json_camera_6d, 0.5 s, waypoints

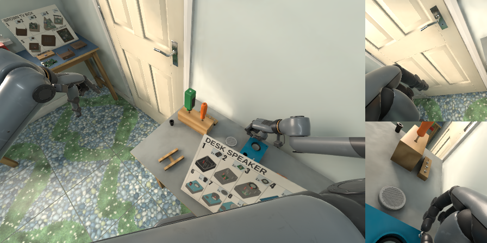R 350 73 780, 1 58 81, -63 -63 45, 0, tips 18 35 108, 25 54 109, 6 44 66, -13 41 59. L -332 -73 544, 0 59 81, -15 80 -59, 68, tips 17 12 122, 29 -101 125, 6 -44 75, -13 -40 66. Base. Head -11 54. Camera 733, 0 -58 -81
{"right": {"position": [0.350, 0.073, 0.780], "rotation": [-0.775, 0.518, -0.363, -0.632, -0.627, 0.454], "gripper": 0.000, "thumb": [0.018, 0.035, 0.108], "index": [0.025, 0.054, 0.109], "middle": [0.006, 0.044, 0.066], "ring": [-0.013, 0.041, 0.059]}, "left": {"position": [-0.332, -0.073, 0.544], "rotation": [0.989, 0.115, -0.089, -0.145, 0.797, -0.586], "gripper": 0.068, "thumb": [0.017, 0.012, 0.122], "index": [0.029, -0.101, 0.125], "middle": [0.006, -0.044, 0.075], "ring": [-0.013, -0.040, 0.066]}, "base": [0.000, 0.000, 0.000], "head": [-0.200, 0.948]}

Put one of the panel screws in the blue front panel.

{"right": {"position": [0.350, 0.074, 0.782], "rotation": [-0.775, 0.518, -0.362, -0.632, -0.628, 0.454], "gripper": 0.000, "thumb": [0.017, 0.034, 0.108], "index": [0.025, 0.055, 0.109], "middle": [0.006, 0.044, 0.066], "ring": [-0.013, 0.041, 0.059]}, "left": {"position": [-0.332, -0.073, 0.544], "rotation": [0.989, 0.115, -0.089, -0.145, 0.797, -0.587], "gripper": 0.068, "thumb": [0.017, 0.012, 0.122], "index": [0.029, -0.105, 0.124], "middle": [0.006, -0.044, 0.075], "ring": [-0.013, -0.041, 0.066]}, "base": [0.000, 0.000, 0.000], "head": [-0.198, 0.947]}
